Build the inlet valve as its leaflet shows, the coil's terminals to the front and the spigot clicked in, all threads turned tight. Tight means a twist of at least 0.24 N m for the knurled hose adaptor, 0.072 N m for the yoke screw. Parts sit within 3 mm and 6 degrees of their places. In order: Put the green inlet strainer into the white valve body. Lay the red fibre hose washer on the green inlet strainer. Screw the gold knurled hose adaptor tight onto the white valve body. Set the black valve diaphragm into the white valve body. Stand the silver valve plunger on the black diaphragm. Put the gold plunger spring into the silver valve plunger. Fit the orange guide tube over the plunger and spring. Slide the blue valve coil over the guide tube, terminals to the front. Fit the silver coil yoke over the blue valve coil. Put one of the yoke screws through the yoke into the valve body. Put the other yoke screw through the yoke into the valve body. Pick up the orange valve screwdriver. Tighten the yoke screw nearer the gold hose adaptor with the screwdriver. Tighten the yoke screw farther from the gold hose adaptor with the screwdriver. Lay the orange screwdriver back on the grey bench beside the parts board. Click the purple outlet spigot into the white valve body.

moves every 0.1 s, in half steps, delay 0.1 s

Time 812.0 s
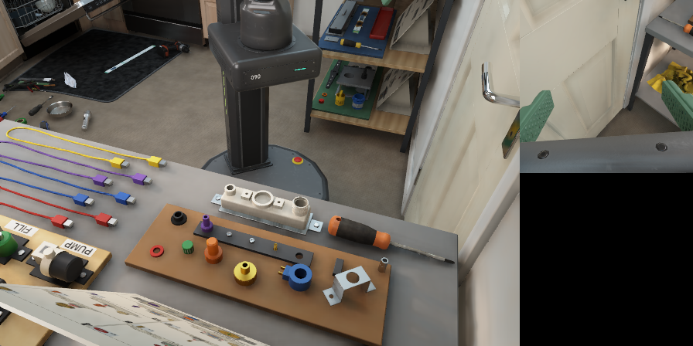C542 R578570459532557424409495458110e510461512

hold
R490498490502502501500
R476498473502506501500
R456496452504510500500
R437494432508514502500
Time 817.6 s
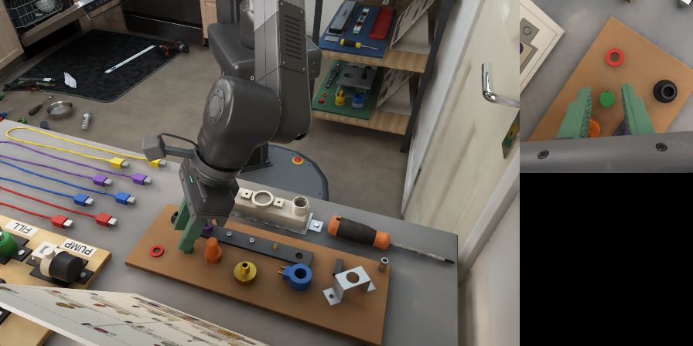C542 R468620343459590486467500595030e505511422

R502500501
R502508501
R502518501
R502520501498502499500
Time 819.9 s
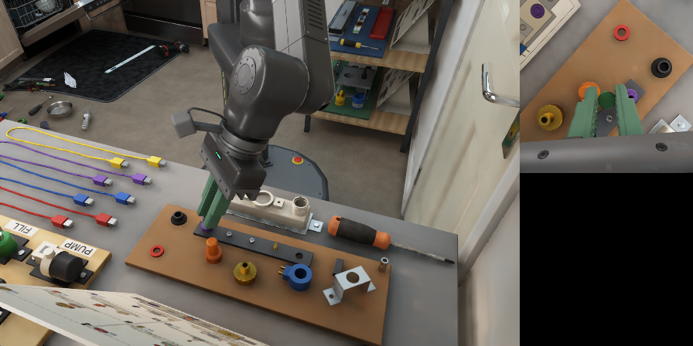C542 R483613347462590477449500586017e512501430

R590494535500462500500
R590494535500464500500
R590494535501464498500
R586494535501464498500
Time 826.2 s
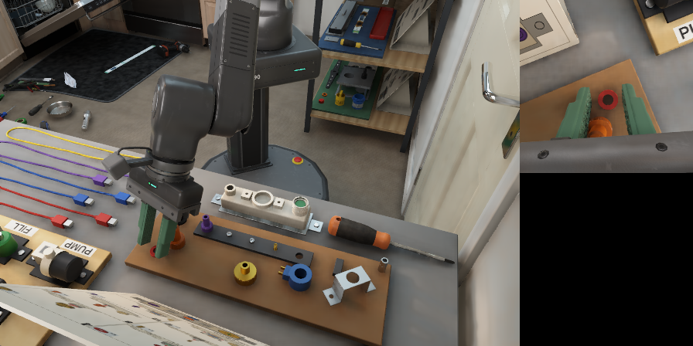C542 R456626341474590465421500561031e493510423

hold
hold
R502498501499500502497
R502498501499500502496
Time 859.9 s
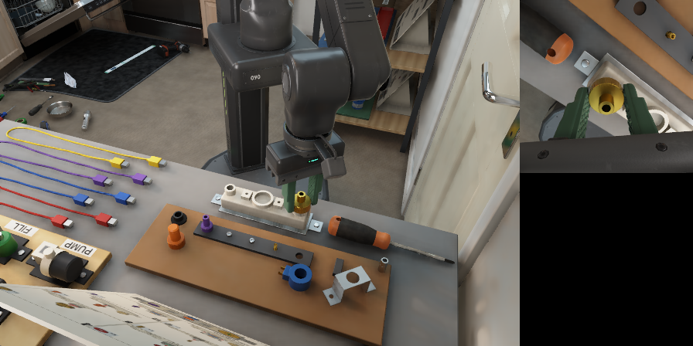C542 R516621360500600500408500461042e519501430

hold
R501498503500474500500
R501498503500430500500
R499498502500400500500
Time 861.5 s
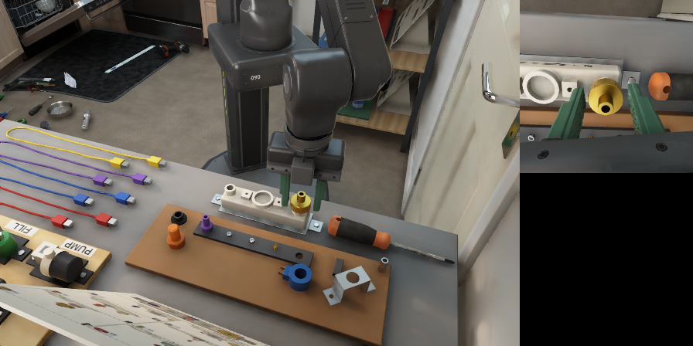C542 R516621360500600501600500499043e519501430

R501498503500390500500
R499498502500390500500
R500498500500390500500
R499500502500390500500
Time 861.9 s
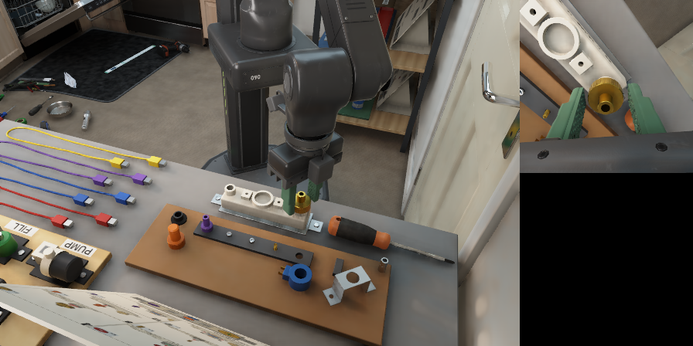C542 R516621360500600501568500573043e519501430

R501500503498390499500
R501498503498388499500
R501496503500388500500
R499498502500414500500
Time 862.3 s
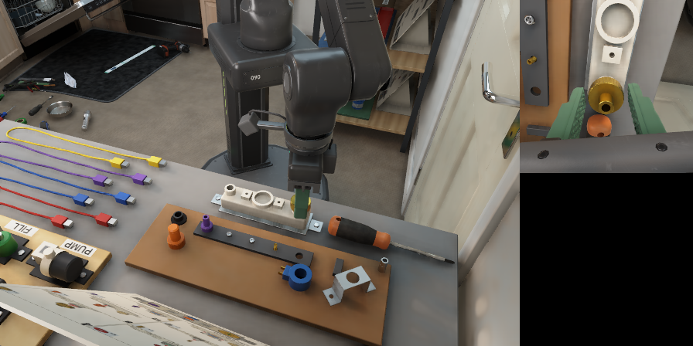C542 R516621360500600500491500600043e519501431

R500500500500460500500
R499498502500490500500
R501498503
R501498503500500500460
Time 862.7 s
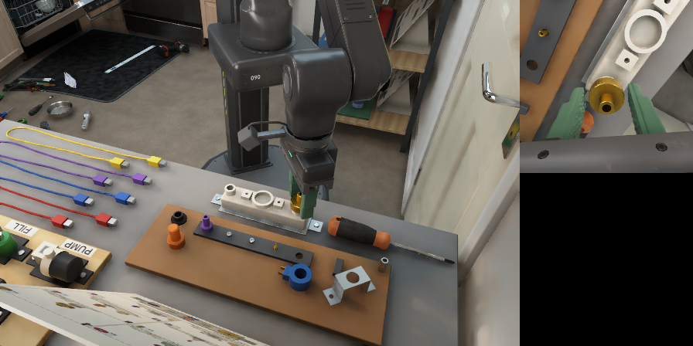C542 R516621360500600500473500596043e519501430

R502498501500500500460
R502498501500502500460
hold
R499498502498500499490
R499498502498500499490
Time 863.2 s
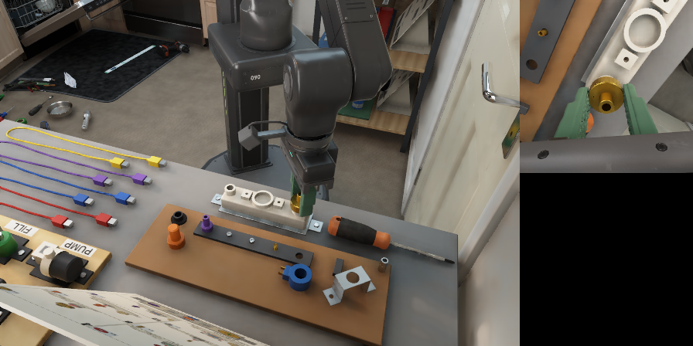C542 R516621360500600501474499596033e519501430

R499498502499500502490
hold
hold
hold
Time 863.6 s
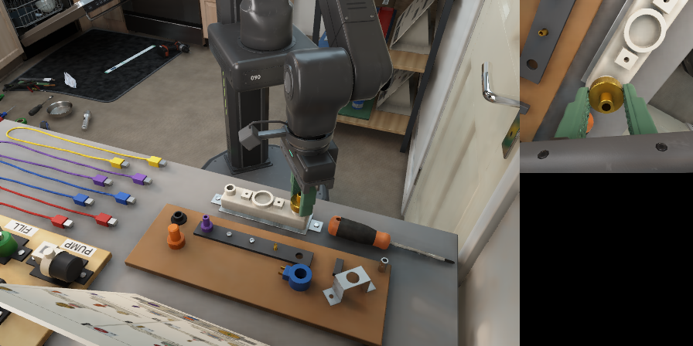C542 R516621360500600500473500596033e520501431

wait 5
R497498501
hold
hold
R497498501500544500500
R497498501500586500500
R497498501500602500500
R499498502500604500500
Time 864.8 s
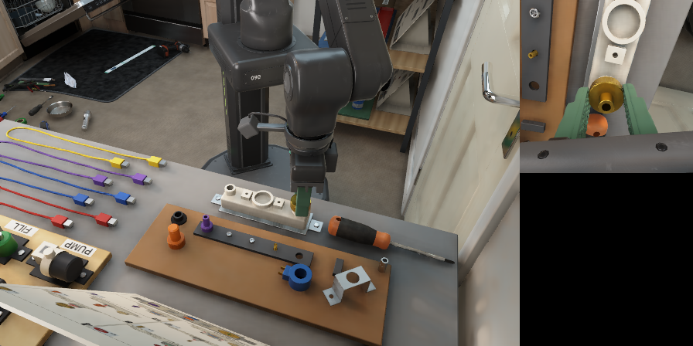C542 R516621360500600500523500597033e519501430

R499498502500606500500
R499498502500606500500
R498498503500604500500
R498498503500602500500
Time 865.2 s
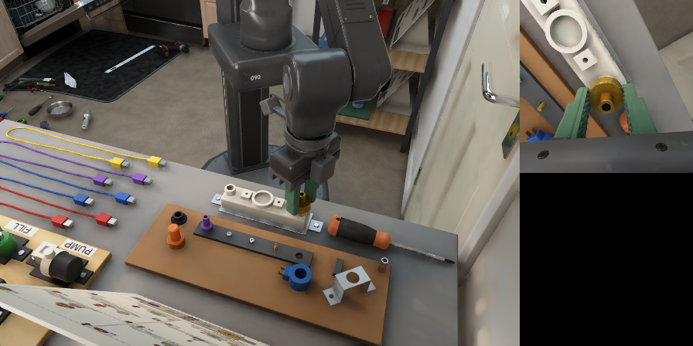C542 R516621360500600500585500552033e519501430

R498498503500604500500
R498498503502604501500
R500498504502604501500
R500498504500604500500
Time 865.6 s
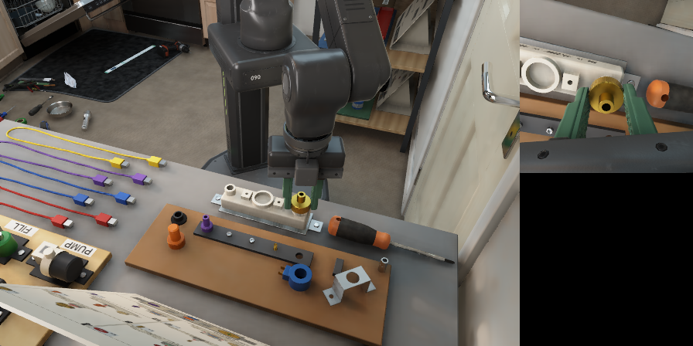C542 R516621360500600501599500487033e519501430

R501498503500602500500
R501498503500602500500
R501498503500604500500
R501498503500604500500
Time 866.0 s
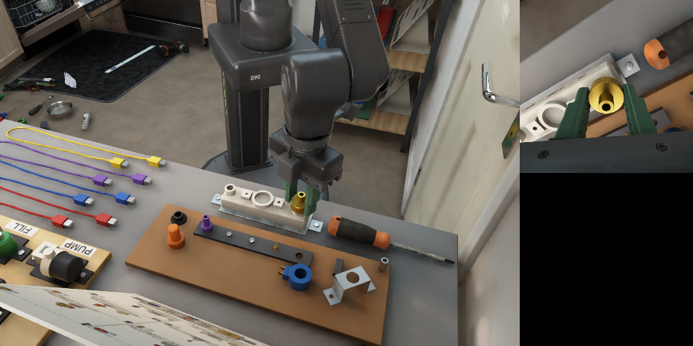C542 R516621360500600500554500416034e519501430

R501498503500606500490
R501498503500604500490
R499500502500594500466
R502500501500584500500
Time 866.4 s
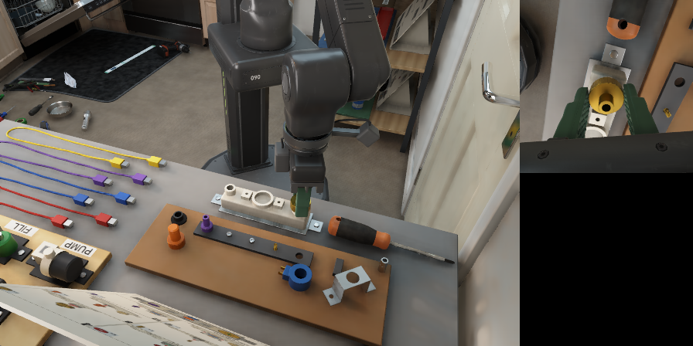C542 R516621360500600500483500401034e519501430

R502498501500566500500
R502498501500546500500
R499498502500528500500
hold
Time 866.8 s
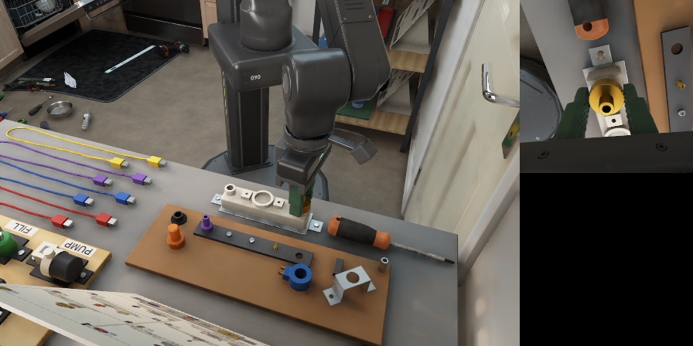C542 R516621360500600500450500414034e519501430

hold
hold
hold
R499498502500534500500
R499498502500568500500
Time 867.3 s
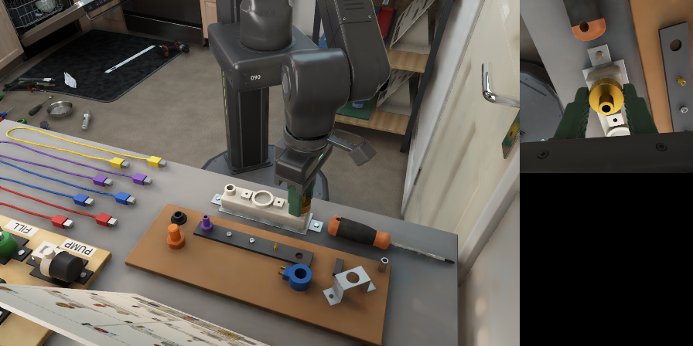C542 R516621360500600500441500419034e519501430

R499498502500580500500
R500500500500574500500
R500498500500548500500
R499498502500520500500
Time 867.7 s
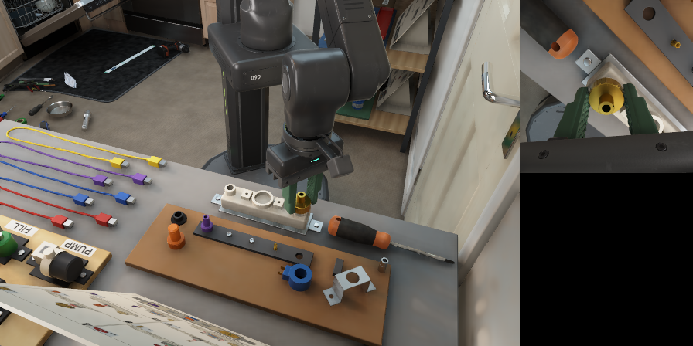C542 R516621360501600500410501456034e519501430

hold
hold
R499498502500500500510
R499498502500500500509
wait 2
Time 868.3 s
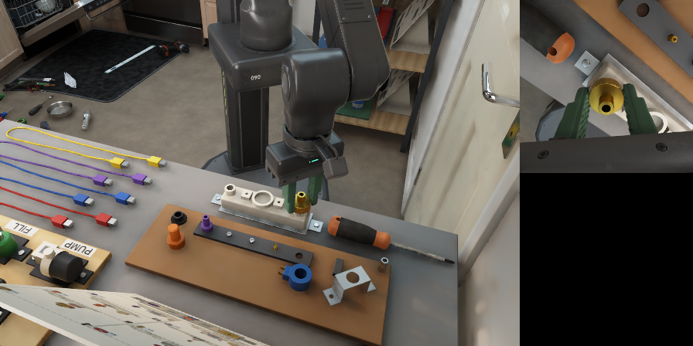C542 R516621360501600500409501458036e519501430

hold
hold
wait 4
R503500502
hold
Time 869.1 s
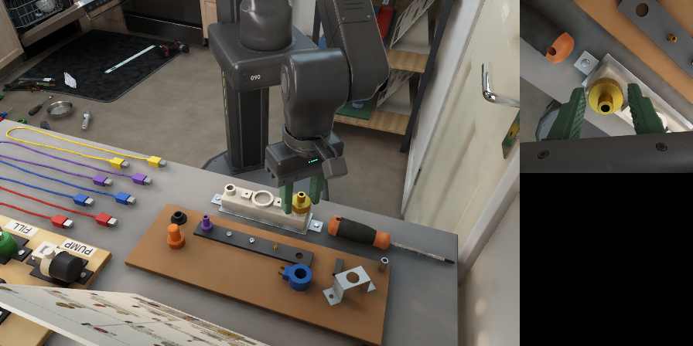C542 R516621360501600500409501458042e519501430

hold
hold
R499478502
R496456502500500500486
R487436502496502500500
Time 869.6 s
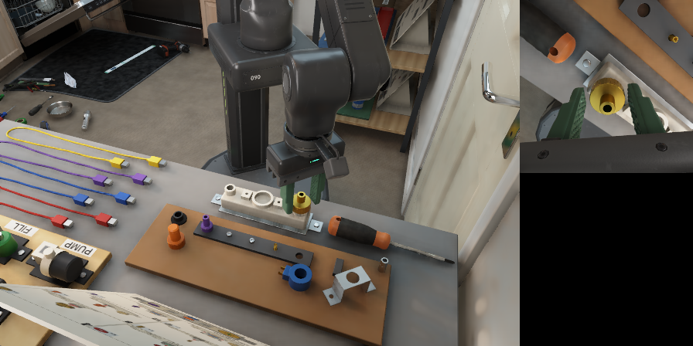C542 R516618360501600500409501458042e519499432

R474434501494506499500
R444454498487510495500
R415480495482514492500
R401492496477516492500
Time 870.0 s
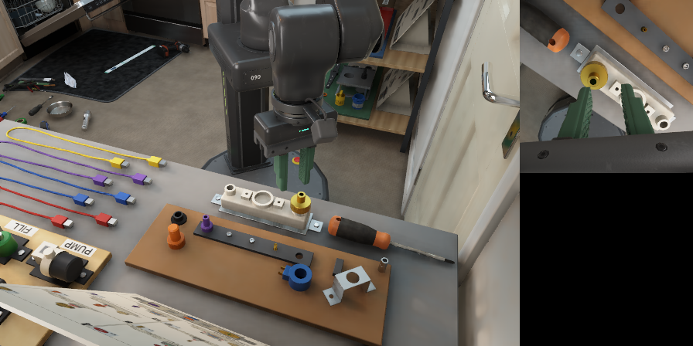C542 R507607360503600492407500463028e511492438

R398496497475516491500
R398496497474516492500
R398496497475516495500
R399496495475516495500
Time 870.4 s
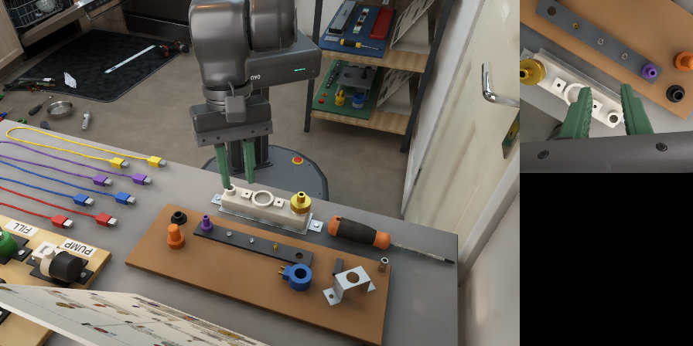C542 R485607359507596474403500475028e499488442

R403498496475516495500
R423514498481514496500
R447530500487510499500
R474544501493504501500
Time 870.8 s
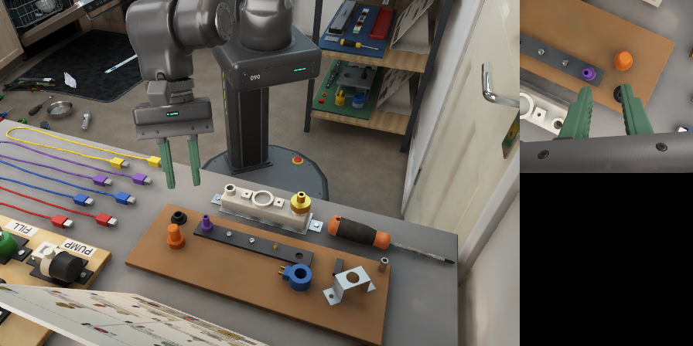C542 R466609358507591458401500485028e489490441

R492548502
R501546503
R502536501
R501518503
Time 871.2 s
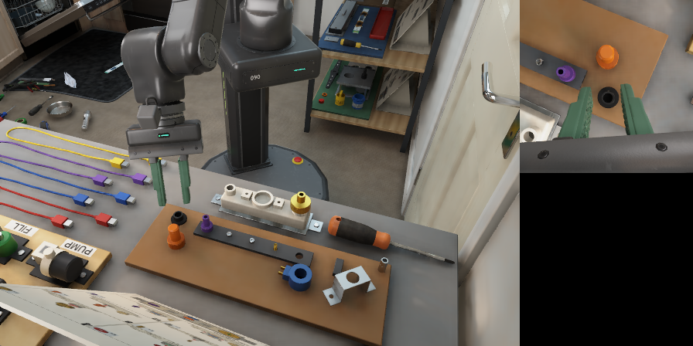C542 R464619358506590457401500486028e487495436

R501504503
hold
hold
R502510501
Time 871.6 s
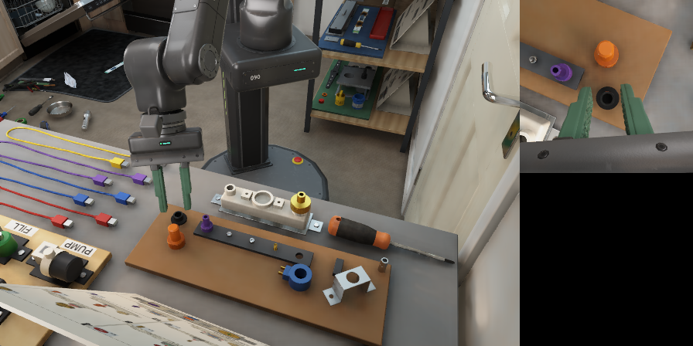C542 R464621358506590457401500486028e487495436

R502520501
R501522503
R501518503
R501510503
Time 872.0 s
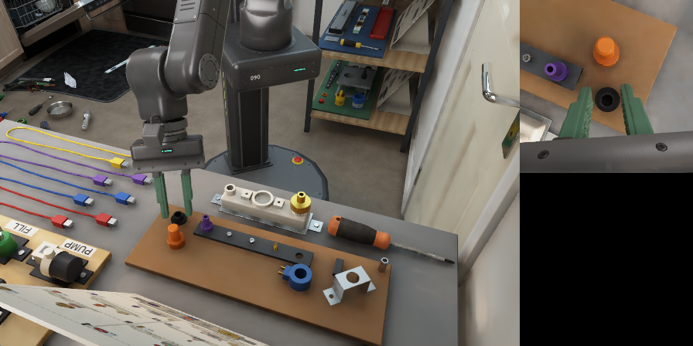C542 R464625358506590457401500486028e487498434

hold
hold
R501498503498500499484
hold
hold
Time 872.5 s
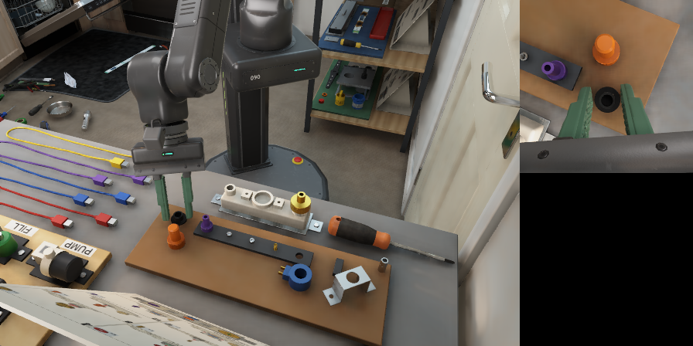C542 R464626358506590456401500486028e486498433

hold
hold
hold
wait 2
R503480502
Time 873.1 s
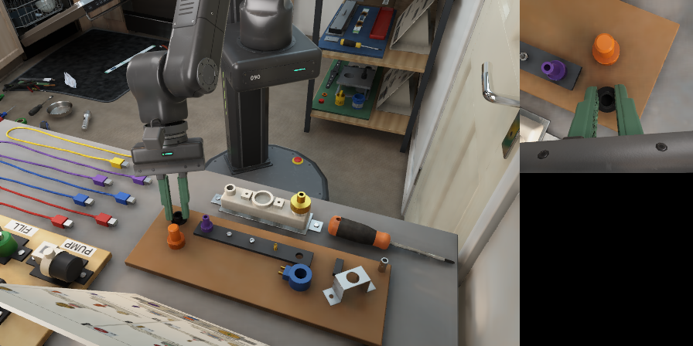C542 R464626358506590456401500486016e486498433

R510464503
R532456509500494500500
R558462515500490500500
R580474518500486500500
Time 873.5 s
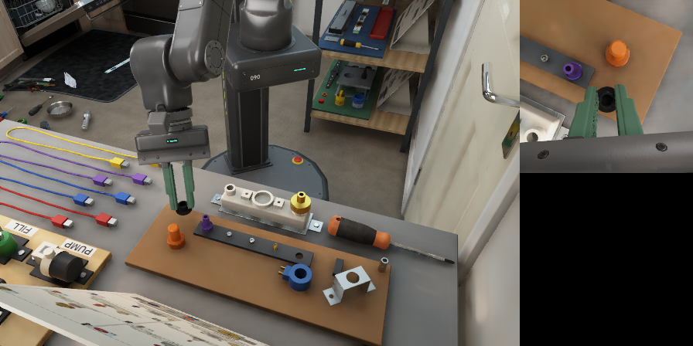C542 R470618359508590456402500483016e491492438

R590486519500484500500
R592492520500482500500
R591492522500482500500
R583494520500484500500
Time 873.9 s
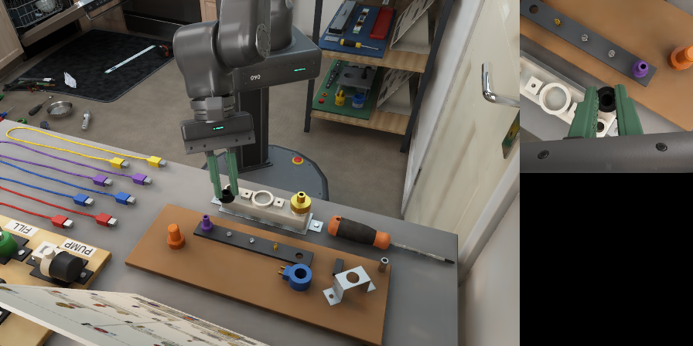C542 R490616363513590458405500470016e500489441

R572498515500488500500
R547510511501492498500
R522516506
R505512503
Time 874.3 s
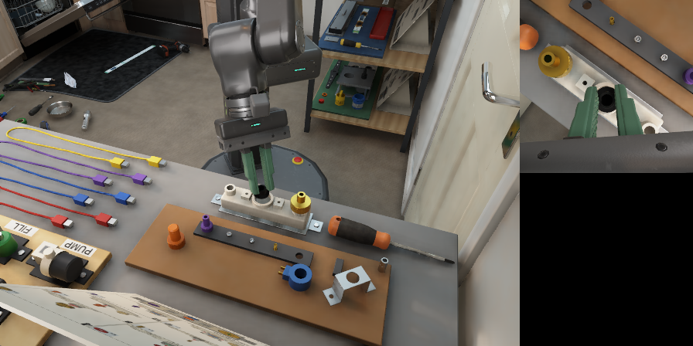C542 R501618365516590459407500464016e505489441

hold
hold
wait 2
R502502501
R502506501
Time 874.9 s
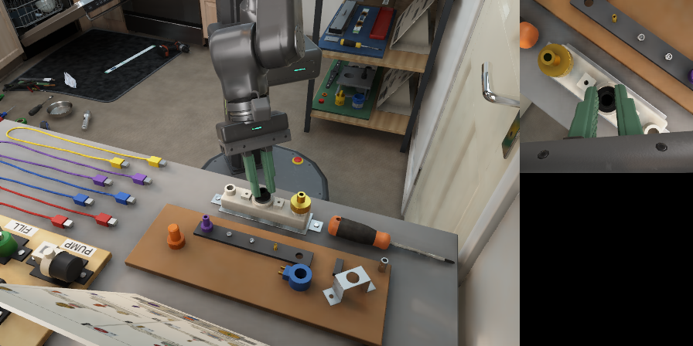C542 R501618365516590459407500464016e505489441

R502508501
R499510502
R499510502
hold
